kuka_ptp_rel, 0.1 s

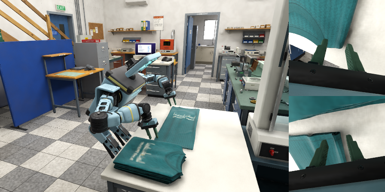R joints 114 74 -84 138 -112 82 -25, 431 -302 41, 34 -1 -94, -94 -1 -34, 41. L joints 113 79 -83 138 68 -80 -29, 426 329 41, 35 1 -94, -94 -1 -35, 40. Torso joints 319. Base. Camera 756 -1327 696, -34 89 -32, 94 35 -1

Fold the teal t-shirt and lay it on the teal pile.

R: PTP_REL {A1 1.44, A2 -0.93, A3 1.18, A4 -1.81, A5 4.87, A6 2.69, A7 -1.29}
L: PTP_REL {A1 1.42, A2 -1.31, A3 1.20, A4 -1.66, A5 4.57, A6 -3.22, A7 -0.89}
